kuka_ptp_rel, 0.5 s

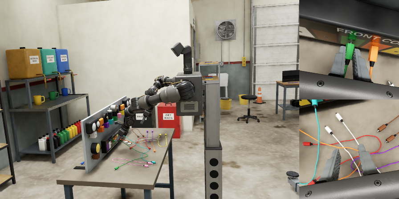R joints 87 54 -112 131 -61 -45 -22, 467 -319 985, 50 0 -87, 0 -100 0, 33. L joints 74 -18 -114 46 -49 -31 -30, 646 -95 894, 59 -3 -81, -5 -100 0, 14. Torso joints 854. Base. Camera 23 1906 1584, 16 -97 -17, -99 -15 -5

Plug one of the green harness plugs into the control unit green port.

R: PTP_REL {A1 -0.47, A2 0.06, A3 0.19, A4 -0.97, A5 0.87, A6 0.34, A7 -1.31}
L: PTP_REL {A1 -1.51, A2 -2.14, A3 0.20, A4 -8.10, A5 2.28, A6 3.37, A7 -5.22}
L: GRIP(7.9)
SET_torso({t1 1.3})
SET_base({forward -0.3, left 0.0, turn_left -0.01})
